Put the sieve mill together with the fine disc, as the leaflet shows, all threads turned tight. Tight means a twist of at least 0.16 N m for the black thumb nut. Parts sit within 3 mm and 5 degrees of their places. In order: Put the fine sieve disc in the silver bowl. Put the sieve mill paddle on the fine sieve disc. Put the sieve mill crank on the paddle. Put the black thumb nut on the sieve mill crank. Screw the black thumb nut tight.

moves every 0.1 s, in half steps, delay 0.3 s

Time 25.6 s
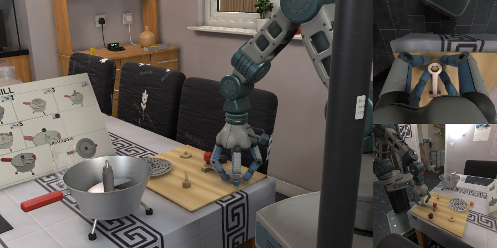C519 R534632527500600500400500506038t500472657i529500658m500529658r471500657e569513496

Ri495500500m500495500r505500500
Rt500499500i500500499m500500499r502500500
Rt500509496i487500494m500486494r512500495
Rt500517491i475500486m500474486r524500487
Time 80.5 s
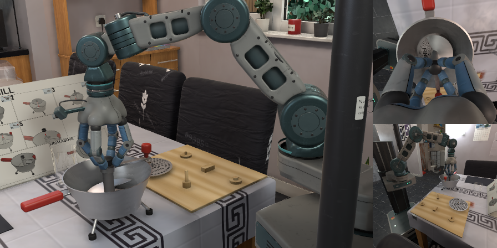C519 R453600484500600500516500599025t500478656i522500657m500523657r478500657e522519474

Ri473502485m502473485r527501485
R501500502500504500500i473502485m502473485r527501485
R501500502500520500500i473502485m502473485r527501485
R501500502500524500500i473502485m502473485r527502485
R501500502500514500500t500513494i476502487m502475487r524502487
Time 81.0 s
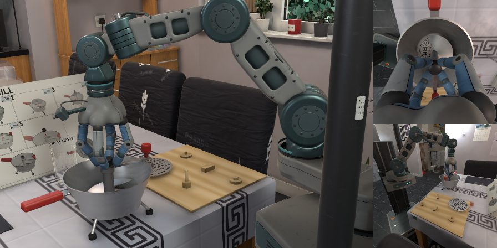C519 R453600484500600500508500600025t500479656i522500657m500522657r478500657e522519474

Rt500514493i475502486m502474486r526502486
Rt500515492i473502485m502473485r527502485
Ri473502485m502473485r527502485
Rt500512494i478502488m502478488r522501488
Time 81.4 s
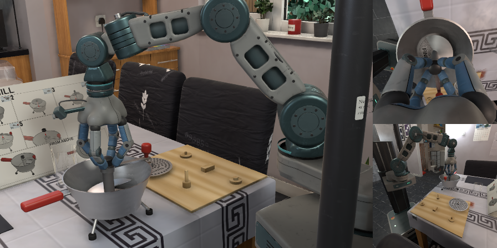C519 R453600484500600501519499598025t500478656i522500657m500523657r478500657e522519474

Rt500505498i491501496m501491496r509501496
R500502500t500499500i501500500m500501500r499500500
Rt500497500i503500500m500503500r497500500
R500498500t500495500i505500500m500505500r495500500
R500484500t500484501i516500500m500516500r484500500
R500464500t500476501i525500500m500523500r476500500
R500434500t500481501i519500500m500519500r481500500
R502410499t500490500m500511500
R518400491t500498500
